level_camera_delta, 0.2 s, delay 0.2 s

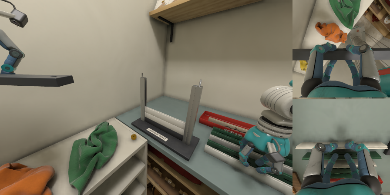R 344 308 219, 0 100 0, -4 -1 100, 29, tips 0 -21 123, 21 0 124, 0 21 123, -21 0 123. L -274 26 163, 1 100 1, 79 -1 61, 37, tips 0 25 122, 25 0 122, 0 -25 122, -24 0 122. Base. Head -12 21. Camera 363, 0 36 93, 100 0 0

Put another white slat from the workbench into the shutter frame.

R500502501500500500499t500499499i500500500m500500500r500500500 L500499500500500500485t499480490i477507489m492524488r530507483
